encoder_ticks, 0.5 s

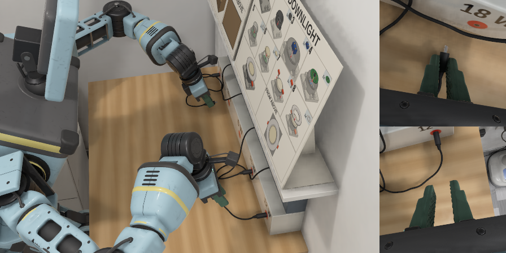R joints 135 56 -89 118 -99 86 -118, 531 -256 143, 42 0 -91, 0 -100 0, 22. L joints 120 45 -91 106 66 -78 69, 591 218 31, 42 3 -91, 9 -100 0, 11. Torso joints 355. Camera 375 -941 1067, 9 71 -70, 99 -16 -3
3579,2688,1035,3390,916,3023,705,22,3409,2560,1008,3259,2793,1156,2835,11,355

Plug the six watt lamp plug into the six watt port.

3580,2687,1035,3390,917,3023,706,22,3465,2435,1022,3246,2842,1091,2898,0,355
